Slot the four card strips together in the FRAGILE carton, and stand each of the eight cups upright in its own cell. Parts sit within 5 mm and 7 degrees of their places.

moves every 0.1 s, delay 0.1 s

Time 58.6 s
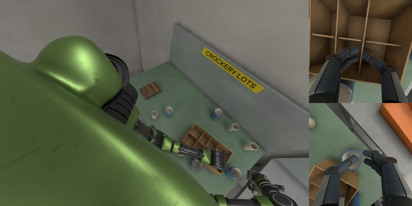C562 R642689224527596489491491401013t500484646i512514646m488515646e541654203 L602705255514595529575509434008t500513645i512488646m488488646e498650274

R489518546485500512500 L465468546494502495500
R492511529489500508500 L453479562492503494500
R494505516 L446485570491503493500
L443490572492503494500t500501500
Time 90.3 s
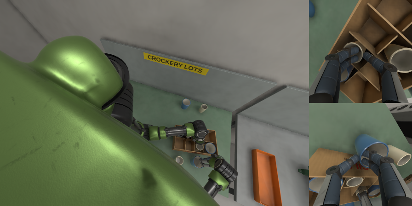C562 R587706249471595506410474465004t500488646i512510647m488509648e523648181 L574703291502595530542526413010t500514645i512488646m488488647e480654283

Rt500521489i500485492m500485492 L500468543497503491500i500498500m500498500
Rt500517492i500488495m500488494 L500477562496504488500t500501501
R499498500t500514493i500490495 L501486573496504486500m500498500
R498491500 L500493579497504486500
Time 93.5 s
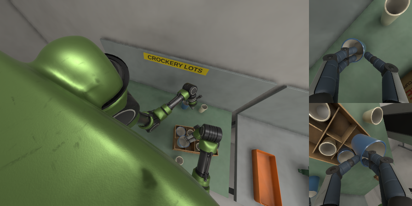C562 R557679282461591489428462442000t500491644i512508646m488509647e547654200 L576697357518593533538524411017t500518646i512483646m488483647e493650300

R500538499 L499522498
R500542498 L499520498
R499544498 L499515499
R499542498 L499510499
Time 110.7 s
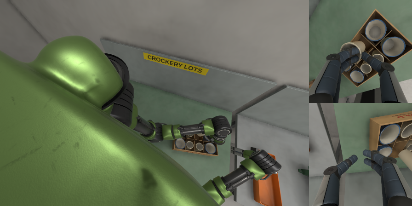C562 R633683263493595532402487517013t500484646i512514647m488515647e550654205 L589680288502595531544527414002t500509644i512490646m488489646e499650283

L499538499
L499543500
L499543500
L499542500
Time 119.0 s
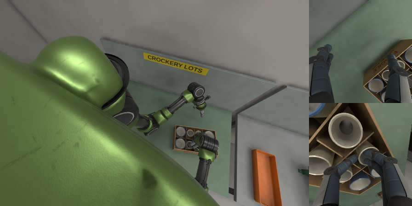C562 R571705278475597493434478428014t500484646i512515646m488515647e542653189 L580676337520595525549513414126t500575646i512426646m488426646e492651295

hold
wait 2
Rt500505500i500495500m500495500
hold
Rt500506500i500495500m500495500
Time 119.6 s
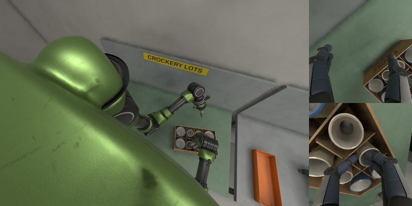C562 R572706278475597494434478428012t500485646i512514647m488514647e542653188 L580676337520595525549513414126t500575646i512426646m488426646e492651295

Rt500500499i500498500m500495500
Rt500506497i500496498m500496498
Rt500514493i500489495m500490495
Rt500522488i500483492m500486492
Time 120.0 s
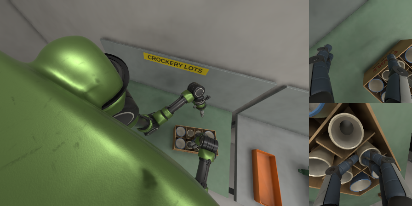C562 R572706278475597494434478428006t500487646i512512647m488510647e542653188 L580676337520595525549513414126t500575646i512426646m488426646e492651295

Rt500522488i500483492m500484492
R499498500t500521489
R499496500t500520490i500482492
R500495500499499501500
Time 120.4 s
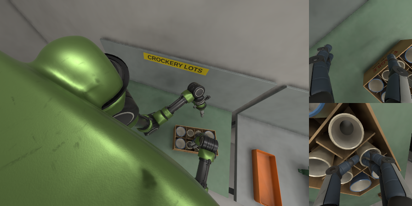C562 R572706278475597493434478428002t500490644i512511646m488509646e542653188 L580676337520595525549513414126t500575646i512426646m488426646e492651295

R501494501498496502500
R503496501497493503500
R503499502497492503500
R502503501
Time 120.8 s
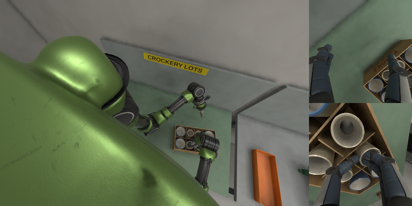C562 R572705278474596491437476426002t500490644i512511646m488509646e543653190 L580676337520595525549513414126t500575646i512426646m488426646e492651295

R501505500499496501500
R500505499
hold
hold
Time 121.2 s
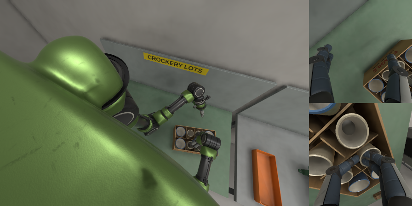C562 R573706278472595488441473424002t500490644i512511646m488509646e543653192 L580676337520595525549513414126t500575646i512426646m488426646e491651295

hold
hold
R499501500t500510496i500491496m500492497
Rt500499500i500499500m500499500
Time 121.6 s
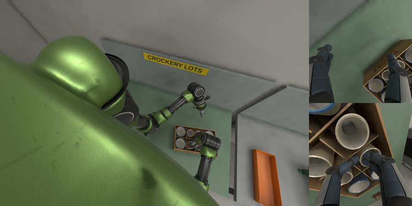C562 R573706278473595488442473423002t500490644i512511646m488509646e543653192 L580676337520595525549513414126t500575646i512426646m488426646e492651295

Rt500499500i500501500m500501500
R499499499t500498500i500502500m500502500
R499493499
R500485499
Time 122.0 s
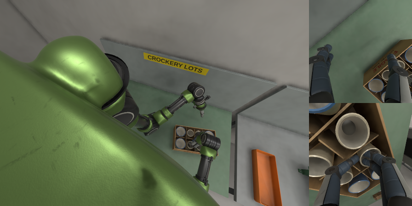C562 R573706279473595488442473423007t500488644i512513647m488511646e544653193 L580676337520595525549513414126t500575646i512426646m488426646e492651295

R501472501500501499500
R503464503501502499500
R502469503m500501500
Rt500498500i500501500m500502500
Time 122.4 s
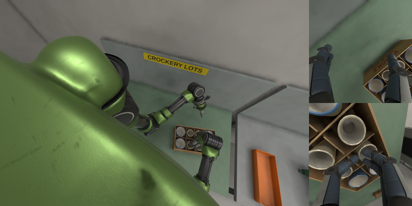C562 R573700279473596488441474424008t500487644i512513646m488512646e544653193 L580676337520595525549513414126t500575646i512426646m488426646e492651295

R500492500t500498501
Rt500498501m500502500
Rt500498501
hold
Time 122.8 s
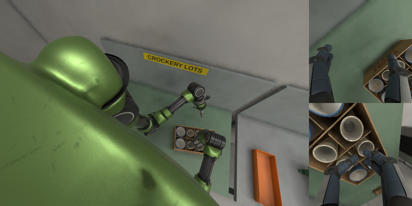C562 R574695279473596489440474424012t500485645i512514647m488514646e544654194 L580676337520595525549513414126t500575646i512426646m488426646e492651295

R501498501501501499500t500495500i500504500m500504500
R509491508504504497500t500487500i500513500m500513500
R520482518508509493500t500480500i500520500m500520500
R534474531513515489500t500476500i500525500m500525500
R545470541517520486500t500474500i500527500m500527500
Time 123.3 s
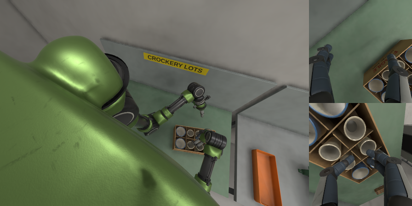C562 R576693282475597493437478426035t500473646i512525647m488525646e544654195 L580676337520595525549513414126t500575646i512426646m488426646e492651295

R553470548518523484500t500473500i500528500m500528500
R558471552518524485500t500476500i500523500m500525500
R560474555514524491500t500478500i500522500m500524500
R562477556510524498500m500515499
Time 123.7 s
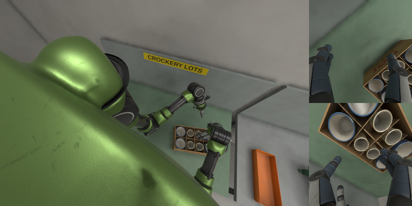C562 R592684296491599515420502440101t500440646i512558647m488559647e548654202 L580676337520595525549513414126t500575646i512426646m488426646e492651295

R563481557505524507500t500492499i500509499
R563484556502522514500
R557486550500519517500
R548488541500516517500
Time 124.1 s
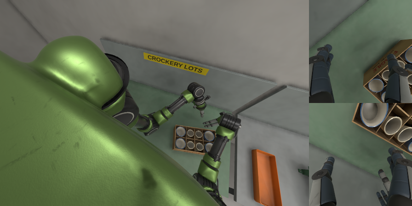C562 R611678314493597524407502463126t500426646i512573647m488573646e559651222 L580676337520595525549513414126t500575646i512426646m488426646e492651295

R531491526500510512500
R516495513500506507500
R505497504
hold
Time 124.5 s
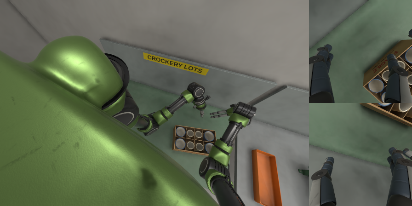C562 R623676325481595526404487476126t500425645i512574647m488574646e570645237 L579676337520595525549513414126t500575646i512426646m488426646e491651294

hold
hold
hold
hold
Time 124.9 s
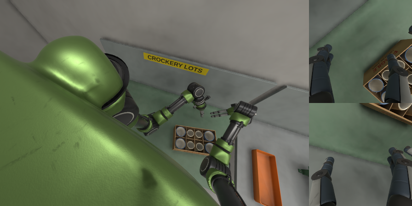C562 R624675326481595526404487477126t500425645i512574647m488574646e571644238 L579676337520595525549513414126t500575646i512426646m488426646e491651295

hold
hold
hold
hold
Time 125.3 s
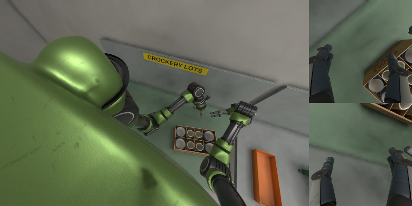C562 R624675325481595526404487477126t500425645i512574647m488574646e571644238 L579676337520595525549513414126t500575646i512426646m488426646e491651295

hold
hold
hold
hold
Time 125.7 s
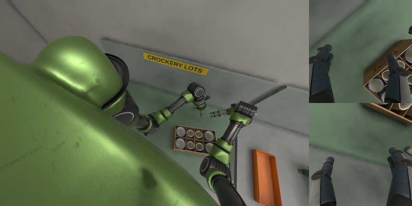C562 R624675325481595526404487477126t500425645i512574647m488574646e571644238 L579676337520595525549513414126t500575646i512426646m488426646e491651295

done
